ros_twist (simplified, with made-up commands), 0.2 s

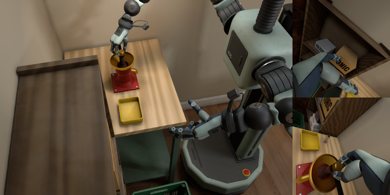R 570 -213 1004, 0 0 -100, 83 56 0, 22, tips 13 22 104, 19 58 105, 0 56 105, -8 35 47. L 451 311 1198, 57 -79 -22, -71 -61 35, 81, tips 13 11 103, 20 -89 104, 5 -89 105, -9 -33 56. Base. Camera 623 716 1833, -11 -61 -78, -98 20 -2

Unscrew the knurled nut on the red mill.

right_twist: {linear: {x: 0.003, y: -0.001, z: -0.002}, angular: {x: -0.02, y: -0.04, z: 1.78}}
right_gripper: {position: 0.008}
right_thumb: {thumb_x: 0.000, thumb_y: 0.018, thumb_z: -0.002}
right_index: {index_x: 0.000, index_y: -0.004, index_z: -0.001}
right_middle: {middle_x: 0.025, middle_y: -0.004, middle_z: -0.003}
right_ring: {ring_x: 0.000, ring_y: -0.002, ring_z: 0.020}
left_twist: {linear: {x: 0.000, y: 0.000, z: 0.000}, angular: {x: 0.00, y: 0.00, z: 0.00}}
left_gripper: {position: 0.081}
left_thumb: {thumb_x: 0.000, thumb_y: 0.000, thumb_z: 0.000}
left_index: {index_x: 0.000, index_y: 0.000, index_z: 0.000}
left_middle: {middle_x: 0.000, middle_y: 0.000, middle_z: 0.000}
left_ring: {ring_x: 0.000, ring_y: 0.000, ring_z: 0.000}
cmd_vel: {linear: {x: 0.000, y: 0.000}, angular: {z: 0.00}}
